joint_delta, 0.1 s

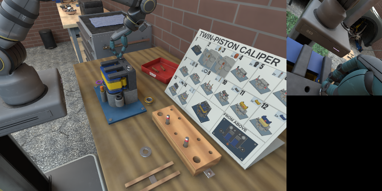R joints 20 38 23 76 3 103 -153, 435 -8 183, -1 1 -100, -90 43 1, 0, tips 23 38 101, 21 48 105, 5 49 105. Torso joints 591. Base. Camera 252 -620 457, 33 72 -62, 90 -44 -3

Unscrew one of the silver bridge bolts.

R499500500498499496502532t488476503i499512500m500513500 B500500500
